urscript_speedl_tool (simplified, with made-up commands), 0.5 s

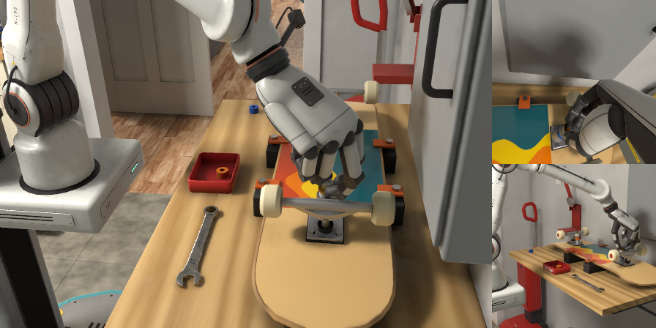R 107 432 699, 7 98 17, 72 7 -69, 15, tips 21 49 176, 34 84 177, 8 87 178, -15 61 80, -31 59 72. Base. Camera 573, -2 50 87, 100 4 0

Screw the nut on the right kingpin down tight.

speedl(in_tool([-0.001, 0.002, -0.001, 0.00, 0.04, -0.82]), a=5)
rq_move(225)
set_thumb([0.000, -0.003, 0.000])
set_index([0.000, 0.000, 0.000])
set_middle([0.000, 0.000, 0.000])
set_ring([0.003, -0.001, 0.001])
set_little([-0.003, 0.000, 0.002])
set_base([0.000, 0.000, 0.000])
